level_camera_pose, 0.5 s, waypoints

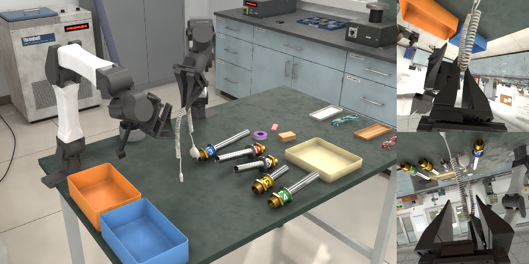R -98 561 1096, 70 45 56, -61 -4 79, 50. L -41 500 1145, -35 68 -65, 90 5 -44, 10. Camera 772, 0 45 89, 100 1 0
R476640524570545556439496579050 L490625536465568435590505456010

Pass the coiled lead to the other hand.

R487642532571545554440497580050 L490625536465568435590504456000
